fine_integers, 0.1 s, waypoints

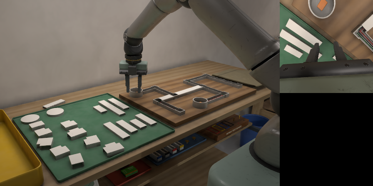R 651 18 87, 0 0 -100, -71 -70 0, 37. Camera -166 642 477, 72 -58 -37, -63 -78 1
65051,1757,8745,28945,-12087,-7,3694

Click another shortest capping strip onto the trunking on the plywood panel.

67337,6722,8650,30403,-7681,-43,3694
